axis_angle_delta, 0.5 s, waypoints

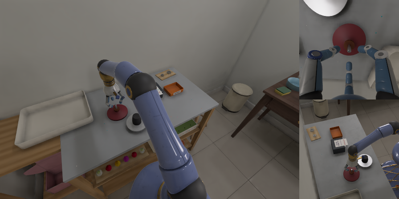R 624 168 106, 1 0 -100, 22 97 1, 52, tips 0 -34 147, 29 17 147, -30 17 147. Base. Camera 17 127 698, 67 -21 -71, -30 -95 0

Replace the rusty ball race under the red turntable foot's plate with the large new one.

position: 0.0 0.0 -5.3; gripper: 5.2; thumb: 0.0 0.0 0.0; index: 0.0 0.0 0.0; middle: 0.0 0.0 0.0
